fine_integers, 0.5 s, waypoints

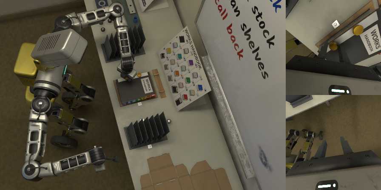R 355 -414 247, 0 0 -100, 34 -94 0, 44. L 400 141 73, 0 0 -100, 90 -43 0, 34. Base. Camera 501 -643 1916, 1 35 -94, 99 15 6
35514,-41364,24682,30951,5353,-31,4431,40029,14086,7311,26583,16723,24,3387,0,0,0

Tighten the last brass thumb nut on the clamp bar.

35479,-41325,24661,30952,5352,-36,4431,40035,14078,7272,28863,12410,15,0,-8,4,1
